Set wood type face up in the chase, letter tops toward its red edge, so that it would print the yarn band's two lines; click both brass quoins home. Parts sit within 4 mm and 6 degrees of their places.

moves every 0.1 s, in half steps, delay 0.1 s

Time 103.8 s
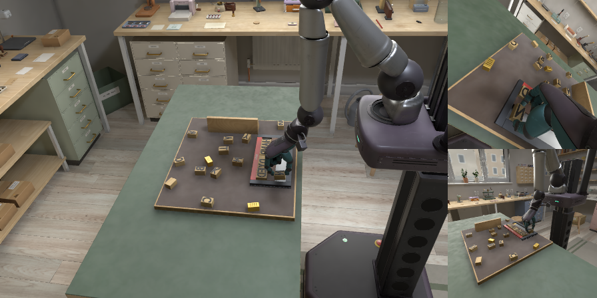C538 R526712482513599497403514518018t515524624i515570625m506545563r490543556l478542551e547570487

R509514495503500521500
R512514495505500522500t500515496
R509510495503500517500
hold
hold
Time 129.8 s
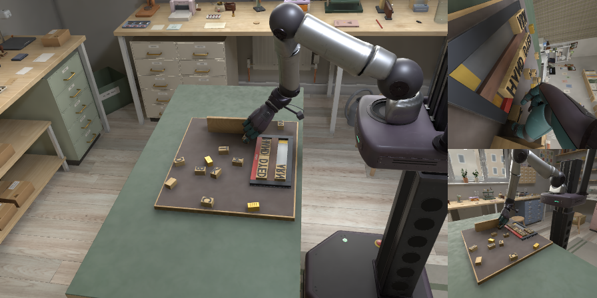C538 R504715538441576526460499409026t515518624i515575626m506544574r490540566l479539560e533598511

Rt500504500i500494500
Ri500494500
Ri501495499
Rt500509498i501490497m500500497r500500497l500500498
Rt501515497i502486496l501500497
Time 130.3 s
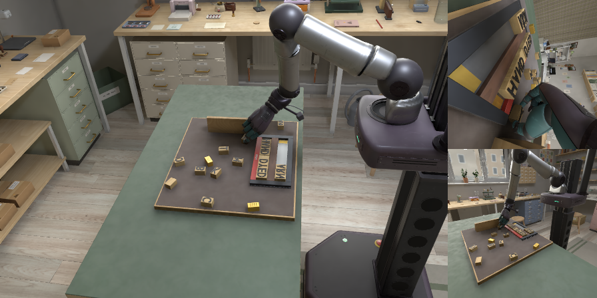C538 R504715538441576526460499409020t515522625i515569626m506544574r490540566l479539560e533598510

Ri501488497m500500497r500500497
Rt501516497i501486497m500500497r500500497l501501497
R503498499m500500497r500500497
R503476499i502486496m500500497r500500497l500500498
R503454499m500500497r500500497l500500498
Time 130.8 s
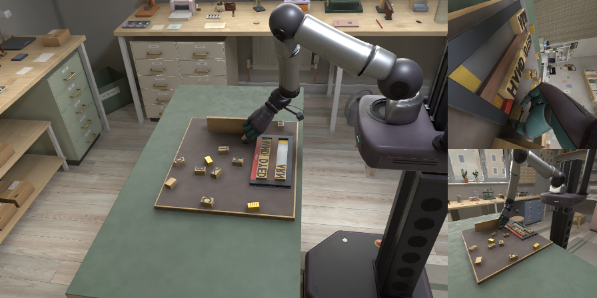C538 R504715538441576526460499409018t515523624i514569626m506544569r490540561l479540555e533598510

R502446501
R504452497501502498500m500500497r500501498l500501498
R511456483503514499500
R518458462503530499500e523436440
R532482438505552498500m500501498r499501499l500501499e515444423
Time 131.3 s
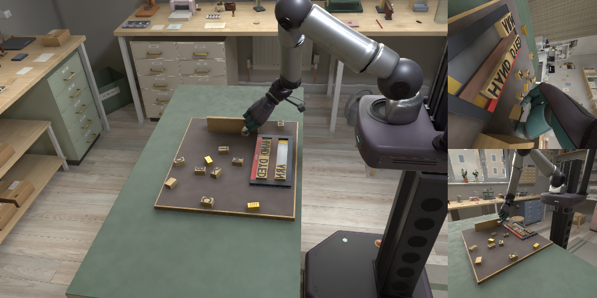C538 R505704537443577529456500410018t515523625i515569625m506544564r491541557l479541552e537589506

R541514420504568495500e502466410
R549528413505576494500
R552522412506576492500r500502499l500500499
R549508417506576492500
R548502421505574494500
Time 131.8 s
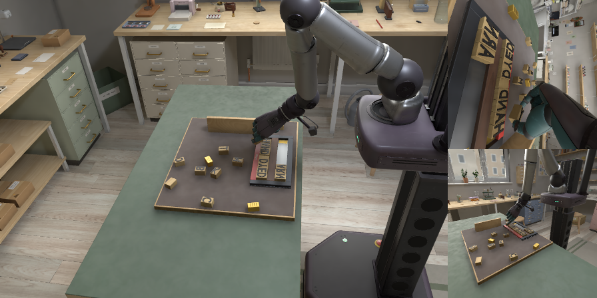C538 R514706521467577555418506443019t515523625i515569625m506545562r490543556l478542551e537582487

R546500424504572493500
R544500428503570495500
R540500431503568495500
R539504434501564494500e575492354
R532508440500556496500e572502370
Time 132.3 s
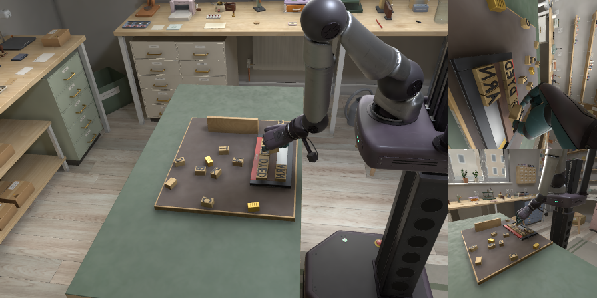C538 R524706507500576565401511488019t515523625i515569625m506545562r490543556l478542551e545578456

R524512451497544496500e559510397
R513520469499528497500e529518436
R506528487e503522466
R501526498
hold
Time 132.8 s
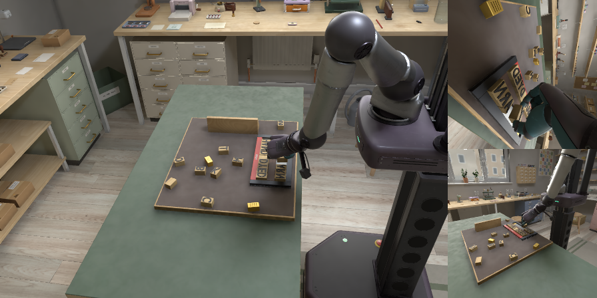C538 R530709497522576562403514517019t515523625i515569625m506545562r490543556l478542551e554581436

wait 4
R503502504
hold
R503504504
hold
hold
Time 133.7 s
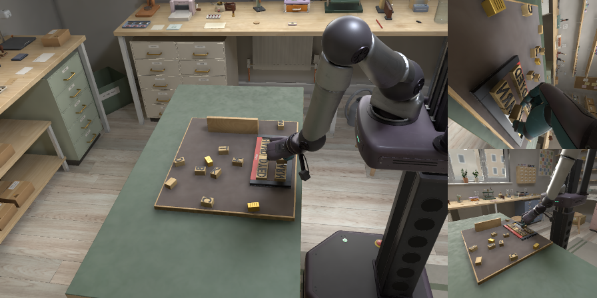C538 R530710497522576562403514517019t515523625i515569625m506545562r490543556l478542551e552583436

hold
R499506497505500498500
R497510492510498494500
R495512491
R495510493
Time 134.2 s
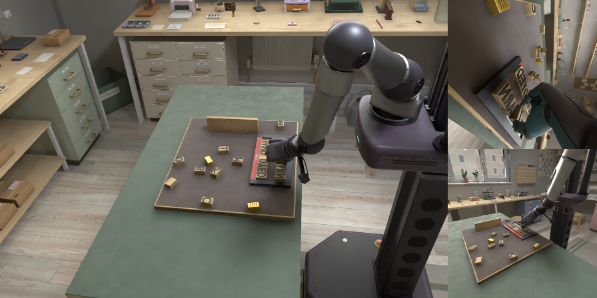C538 R529711496523573564403516517019t515523625i515569625m506545562r490543556l478542551e553585434

R500510500502500505500
R503510499502500514500
R508512497503500521500
R510514494505500522500
R508512497503500517500
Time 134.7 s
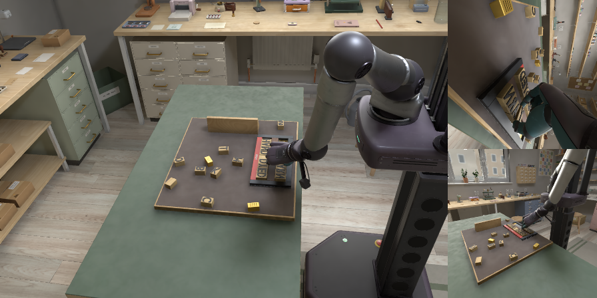C538 R529713495518573566402508518019t515523625i515568625m506545562r490543556l478542551e553589430

hold
hold
hold
hold
Rt501508499i501493499
Rt500499500i500499500
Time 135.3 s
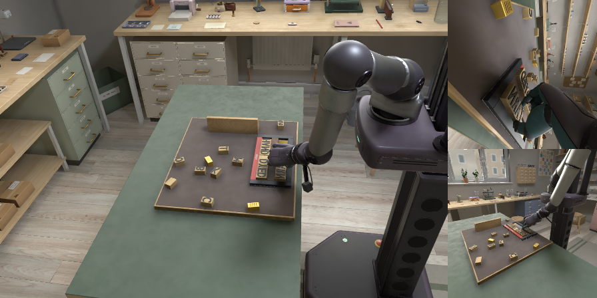C538 R529714495514573567402502517019t514523625i515569625m506545562r490543556l478542551e552592428

Rt500498500i500502500
Rt500496500i500504500
hold
Rm500500501
Ri500501500m500499505r500499502l500499501
Rt501500500m500498507r500498506l501498505
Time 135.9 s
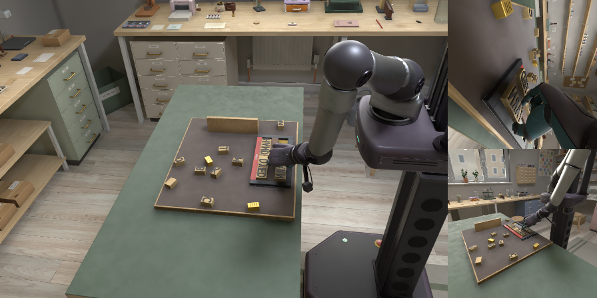C538 R529714495514573567402503517025t514519625i515573625m506545563r490543556l478542551e552592428

Rm500498507r500499504l501499504
Rt501501500m500500506r500499506l500499503
R504490502i500501500m500501504r500499505l500499504
R504472502m500500502r500498503
R491460500497496501500t500499500i500502500m500500502r500500502l501500503e530448512
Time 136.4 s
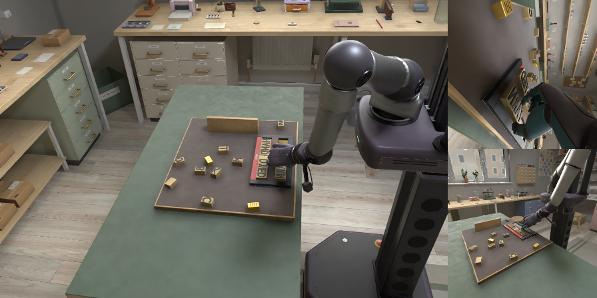C538 R529714495514573567402503517025t515519625i515574625m506543572r490541563l478540555e552592428

R470462497493490501500r500500501
R440474495486478502500m500501501r500500501
R410488494479466503500
R385496490472458502500
R370500488467452499500
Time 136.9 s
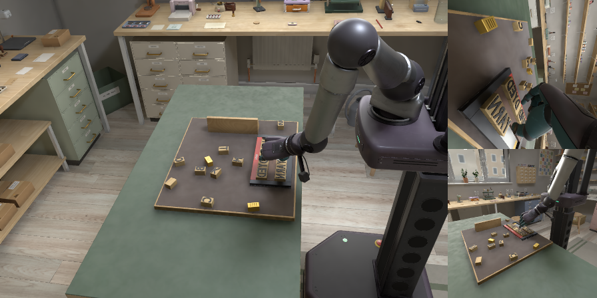C538 R520707494506578563400503506027t515518625i515576625m506544574r490540566l479539559e554582435

R362498486465450499500
R361498488464450496500
R363496489467450495500
R369498490469452491500
R376496491470454492500
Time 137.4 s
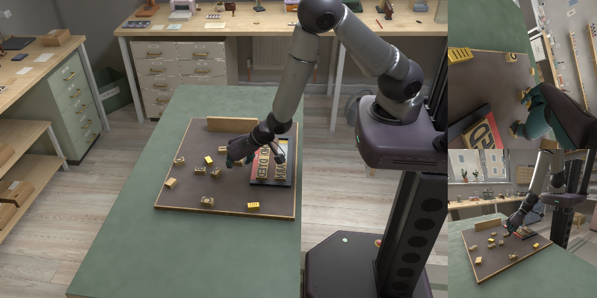C538 R490708490490591541405503470027t515518625i515576625m506544574r490540566l479539559e543575468

R385498493474458490500
R394498495476462490500
R394496493478464489500
R391494496478464489500e509648709
R386492496478464487500e501674663
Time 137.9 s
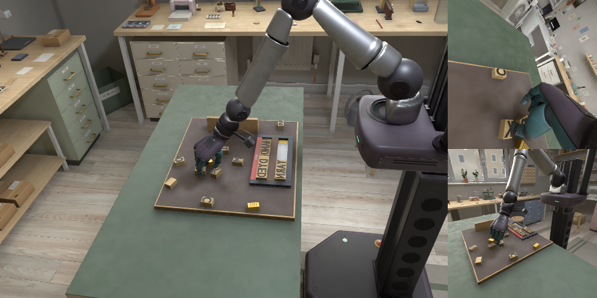C538 R466708486488597520419503441027t515518625i515576625m506544574r490540566l479539559e541585511

R386492496478462487500e484678597
R393496492478464485500e463670531
R406500492480466486500e449644477
R427506491486472487500e447610445
R450510493491480491500
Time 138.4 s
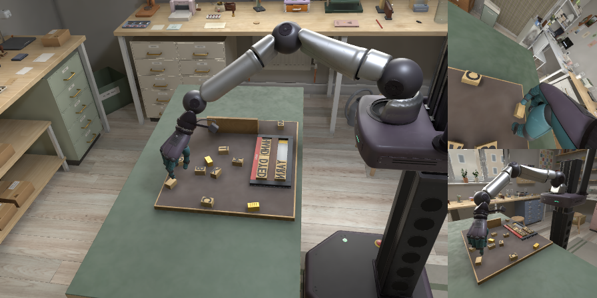C538 R442707485496600504438501422027t515518625i515576625m506544574r490540566l479539559e536621530

R475514497495490496500
R491514500
R499510502
hold
hold
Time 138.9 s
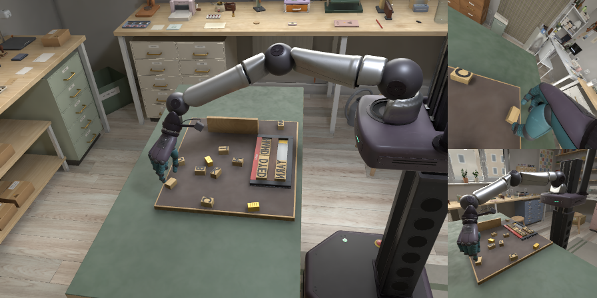C538 R435709484500600499445500416027t515518625i515576625m506544574r490540566l479539559e530632522

hold
hold
hold
R503500499
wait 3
R503518499
R503536499
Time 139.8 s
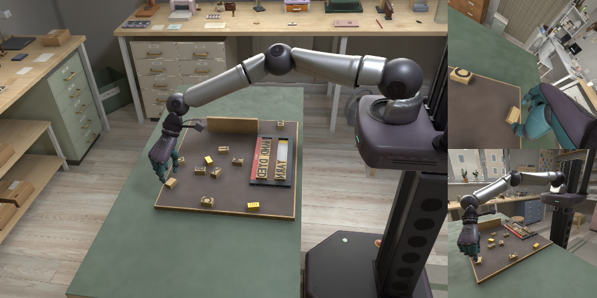C538 R435710483500600500445500416027t515518625i515576625m506544574r490540566l479539559e530632522

R503542499502498501500
R503532499t500506500i500495500
R503516499
R503508499500500500500t500506500i500495500
Rt500505500i500494500
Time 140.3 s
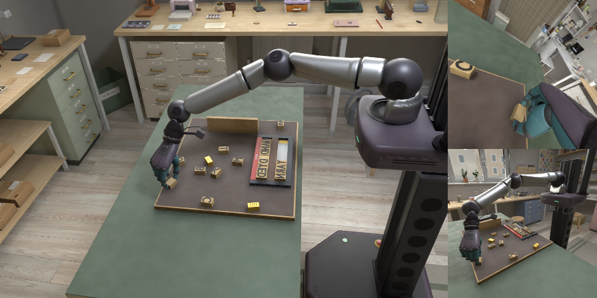C538 R435716483500600500446500416020t515523625i515572625m506544574r490540566l479539559e530636521

Rt500503499i500497499
R502500501t500508498i501492498m500500498r500500499l500500499
Rt501514496i502487497m500500497r500500497l500500497
Rt501515496i502486497m500500497l501500497
Ri502485497m500500497r500500497
Rm500500497r500500497l501501498
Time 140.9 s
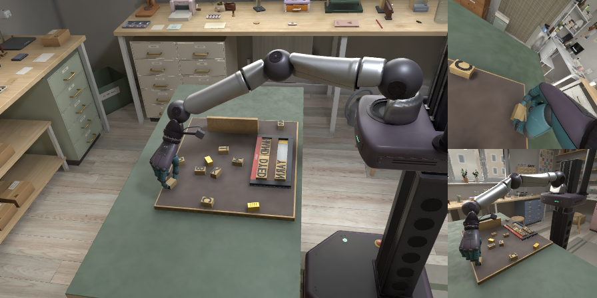C538 R435716483500600500446500416017t515525624i515571625m506544572r490540563l479539557e530636521

R502496501m500500497l500500498
R502476501m500500497r500500497l500500498
R506452501500502500500m500500497l500500498
R524444505500508500500m500500497r500501497l500501498
R550452511501516498500
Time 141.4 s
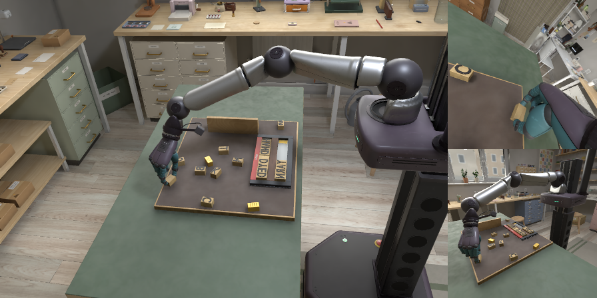C538 R435711483500600500445500416017t515525624i515571625m507544566r490540559l479540553e530633522

R586472520504528497500m500501497l500501498
R614488527504538497500t502514497r499501499
R636498531504546497500
R646502533503550495500
R651504532503552495500r500501499l500501500
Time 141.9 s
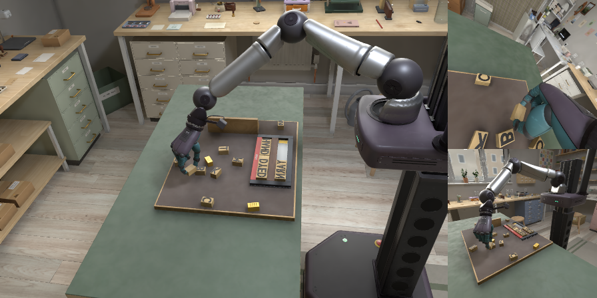C538 R456706488502600502426503433018t515525624i515570625m507545563r490541557l478541551e542611535

R651504532502552492500
R651504533504552493500
R649502533502550492500
R648500534503550495500
R648500534501550494500
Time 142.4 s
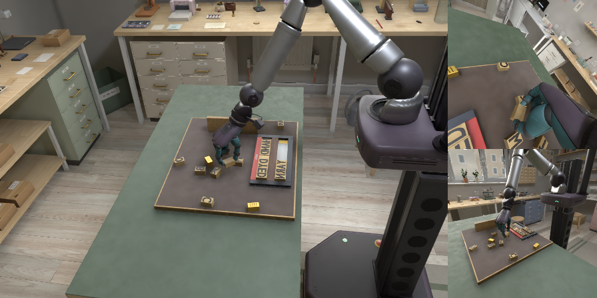C538 R485706495507600503408507463018t515525624i515570625m507545563r490542556l478542551e553581526

R648502534502552492500
R646502533502552492500
R638502532502548492500
R626502530501542494500
R600508524500534496500
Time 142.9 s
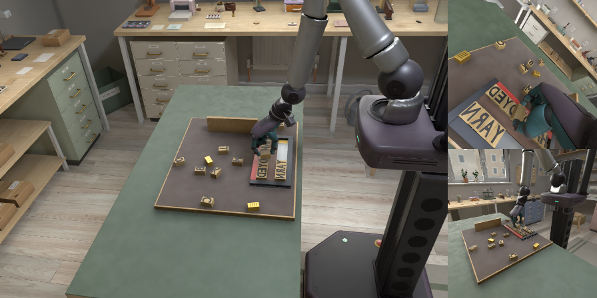C538 R519706503512599499401512504018t515525624i515570625m507545563r490542556l478542551e559567512

R572514517500524496500
R540522509
R519528502501506498500
R507524499
R503516499
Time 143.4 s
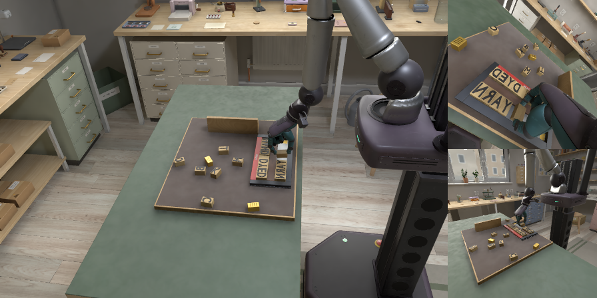C538 R531710506514599497403514518018t515525624i515570625m507545563r490542556l478542551e558568512

hold
hold
hold
R499508497500498500500
R497512496502498501500
R495514496
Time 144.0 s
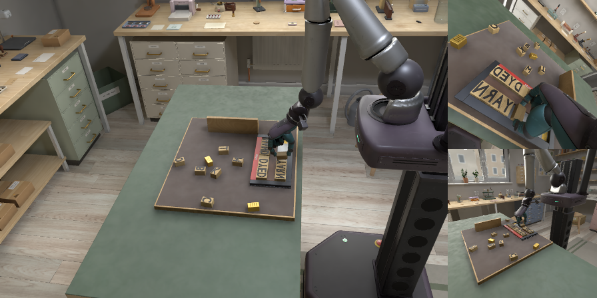C538 R531711505514599497403514517018t515525624i515570625m507545563r490542556l478542551e556570512

R495510497
R499510497502500505500
R504510497503500512500
R507512495504500520500
R510512494504500524500
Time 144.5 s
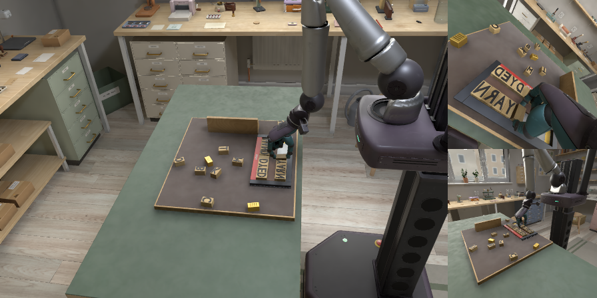C538 R531713505510600499402510517018t515524624i515569625m507545563r490542556l478542551e553572512

R508510493
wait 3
Rt500511498i501490498
R503504499t500504499i500497499
Rt500499500i500501500
R503504499500500500500t500497500i500503500
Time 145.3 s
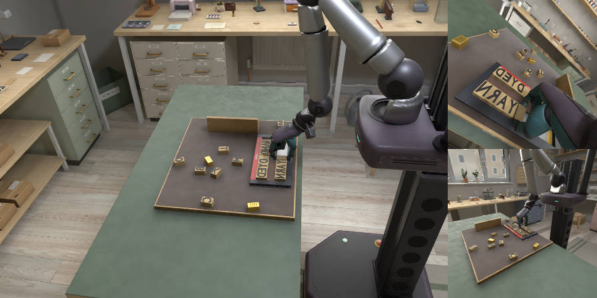C538 R531714504500600501402500517018t515524624i514570625m507545563r490542556l478542551e549578516

Rt500496500i500504500
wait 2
Rt501497500
R502504501i501502500
hold
R502500501t501497500
